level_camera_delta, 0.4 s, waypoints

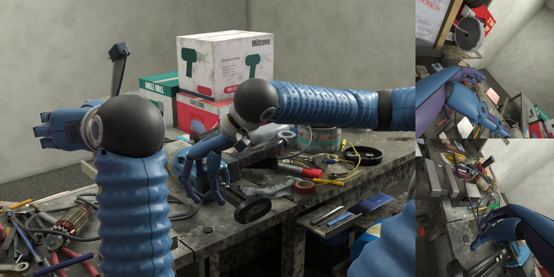R -12 426 833, 1 100 0, -94 1 33, 35, tips 15 16 144, 24 66 142, 7 66 142, -9 31 71. L -198 197 708, 2 17 99, 99 -15 1, 116, tips 15 27 139, 23 -111 142, 6 -111 142, -11 -111 137. Camera 510, -1 33 94, 100 4 0

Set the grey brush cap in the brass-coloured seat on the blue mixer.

R499524499500500501499t500501501i500500500m500500500r500500500 L500500500500500500500
